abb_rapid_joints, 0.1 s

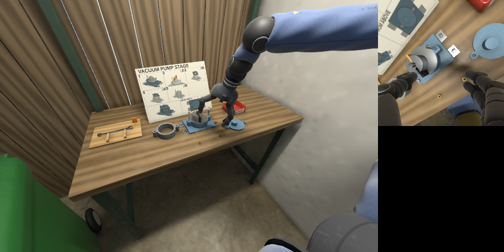R joints 135 56 -120 129 -66 15 -71, 638 -257 99, 22 20 -95, -54 -79 -29, 109, tips 0 -66 176, 15 65 178, -15 65 178. Torso joints 498. Base. Head -13 39. Camera 138 -25 474, 76 -17 -63, -22 -98 0
MoveAbsJ [135.2,56.3,-120.5,129.5,-65.8,14.8,-71.4], vmax, fine, tool0;
g_MoveTo 108.9;
Set_thumb [0.0,-66.4,176.3];
Set_index [15.2,65.0,178.2];
Set_middle [-15.2,64.9,178.2];
Set_torso [497.6];
Set_base [0.0,0.0,0.0];
Set_head [-12.8,39.0];

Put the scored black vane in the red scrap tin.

MoveAbsJ [135.2,55.8,-120.4,129.6,-66.0,14.4,-71.0], vmax, fine, tool0;
g_MoveTo 92.8;
Set_thumb [0.0,-56.4,176.3];
Set_index [15.2,55.0,178.2];
Set_middle [-15.2,54.9,178.2];
